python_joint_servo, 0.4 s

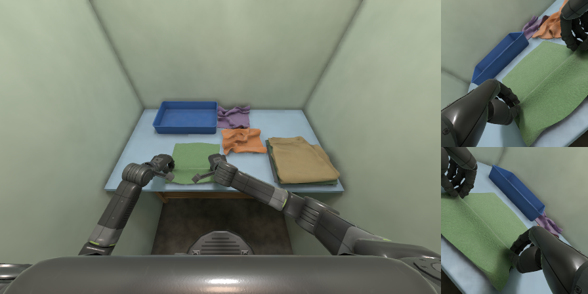R joints 29 15 -65 100 -2 -70 54, 423 33 32, 12 4 -99, 96 27 13, 0, tips 16 45 121, 19 61 126, 4 59 126, -13 51 122, -27 53 110. L joints -4 25 -8 112 19 -59 7, 423 245 32, 12 -2 -99, -98 17 -12, 0, tips 18 -46 122, 21 -59 126, 4 -56 126, -13 -49 122, -27 -52 110. Torso joints 380. Base. Head 0 52. Camera 66 1 666, 62 0 -79, 0 -100 0
right.servo_j([0.508, 0.259, -1.133, 1.742, -0.037, -1.229, 0.950])
right.gripper.move(0.000)
right.move_thumb(0.016, 0.045, 0.121)
right.move_index(0.019, 0.061, 0.126)
right.move_middle(0.004, 0.059, 0.126)
right.move_ring(-0.013, 0.051, 0.122)
right.move_little(-0.027, 0.053, 0.110)
left.servo_j([-0.062, 0.433, -0.142, 1.954, 0.340, -1.037, 0.128])
left.gripper.move(0.000)
left.move_thumb(0.018, -0.046, 0.122)
left.move_index(0.021, -0.059, 0.126)
left.move_middle(0.004, -0.056, 0.126)
left.move_ring(-0.013, -0.049, 0.122)
left.move_little(-0.027, -0.052, 0.110)
torso.move(0.380)
base.move(0.000, 0.000, 0.000)
head.move(0.000, 0.906)

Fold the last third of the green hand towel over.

right.servo_j([0.514, 0.256, -1.130, 1.740, -0.032, -1.233, 0.945])
right.move_thumb(0.017, 0.055, 0.117)
right.move_index(0.020, 0.047, 0.121)
right.move_middle(0.004, 0.053, 0.123)
right.move_ring(-0.013, 0.053, 0.122)
right.move_little(-0.027, 0.055, 0.110)
left.servo_j([-0.054, 0.435, -0.141, 1.954, 0.342, -1.043, 0.128])
left.move_thumb(0.015, -0.041, 0.123)
left.move_index(0.021, -0.055, 0.124)
left.move_middle(0.004, -0.056, 0.125)
left.move_ring(-0.013, -0.057, 0.122)
left.move_little(-0.026, -0.057, 0.109)
